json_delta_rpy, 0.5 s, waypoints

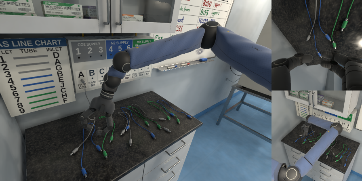R 838 -38 150, 7 42 -90, -76 -56 -32, 23, tips 0 -23 158, 15 22 160, -15 22 160. Base. Camera 412 258 644, 50 -73 -47, -80 -59 7

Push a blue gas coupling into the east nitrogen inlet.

{"arm": {"position": {"x": -31.1, "y": -11.2, "z": -21.8}, "rotation": {"roll": -20.1, "pitch": 4.4, "yaw": 41.6}, "thumb": {"thumb_x": 0.0, "thumb_y": 0.1, "thumb_z": 0.0}, "index": {"index_x": 0.0, "index_y": 0.1, "index_z": 0.0}, "middle": {"middle_x": 0.0, "middle_y": 0.2, "middle_z": -0.2}}, "base": {"forward": 0.0, "left": 0.1, "turn_left": 0.0}}
